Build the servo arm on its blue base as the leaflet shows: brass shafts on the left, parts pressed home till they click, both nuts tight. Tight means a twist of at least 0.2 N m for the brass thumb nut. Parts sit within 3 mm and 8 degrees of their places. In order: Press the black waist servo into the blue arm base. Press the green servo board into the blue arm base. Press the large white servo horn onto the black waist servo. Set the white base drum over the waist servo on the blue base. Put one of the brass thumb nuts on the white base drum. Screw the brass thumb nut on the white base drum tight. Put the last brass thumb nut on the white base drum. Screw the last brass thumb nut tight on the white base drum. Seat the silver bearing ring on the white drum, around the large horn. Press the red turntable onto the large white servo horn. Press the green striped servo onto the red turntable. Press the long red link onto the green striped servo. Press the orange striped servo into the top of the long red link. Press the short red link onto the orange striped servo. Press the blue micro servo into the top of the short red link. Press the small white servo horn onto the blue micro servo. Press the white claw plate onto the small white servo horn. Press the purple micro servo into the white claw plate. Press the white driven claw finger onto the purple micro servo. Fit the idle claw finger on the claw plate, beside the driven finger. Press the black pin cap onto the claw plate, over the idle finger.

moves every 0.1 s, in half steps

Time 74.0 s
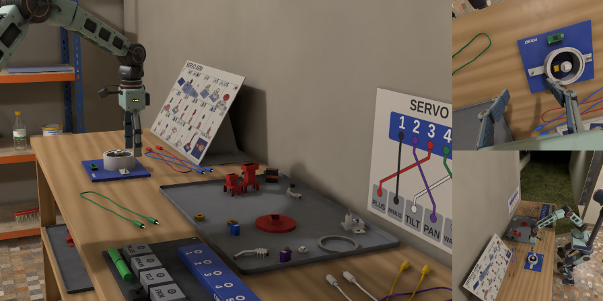C515 R434608671500600501461499592087e381505609

R568492395497500499467
R566494396
R566498399500500500473
R568498395
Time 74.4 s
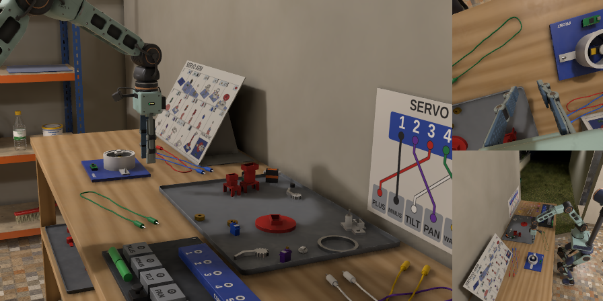C515 R448607649500600501461500592044e386500599

R567500393498500501500
R565500397
R566504399
R568506395
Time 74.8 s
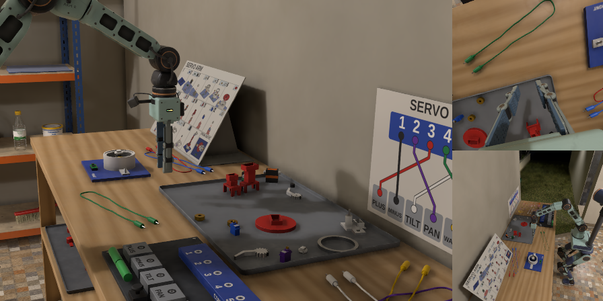C515 R463607626500600500461500592042e393499590

R568508395
R565510397500498500500
R566512399
R562518404e539522475
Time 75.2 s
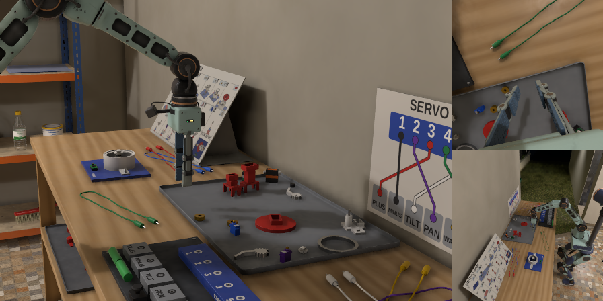C515 R478609603499600500460499592042e402502582

R553522416
R538524440
R526526459
R513524480
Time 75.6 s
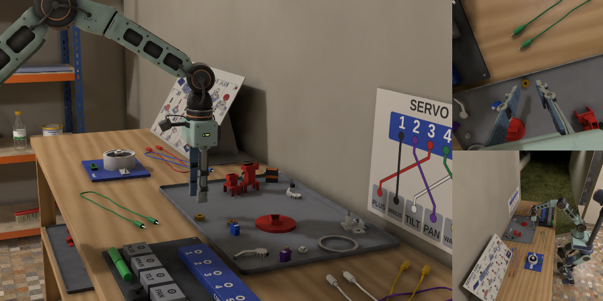C515 R487614589499600500460499592042e409507578

R504518495
R500510500
hold
hold
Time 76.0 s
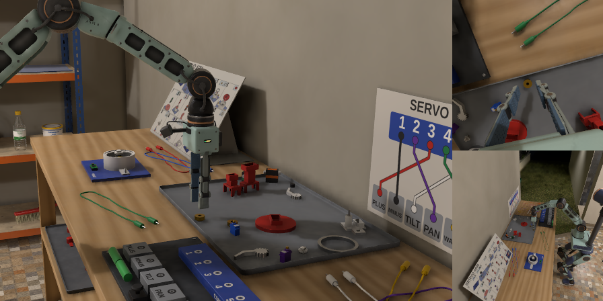C515 R487617589500600500460500592042e410508578

hold
R500514500
R500526500
R500532500
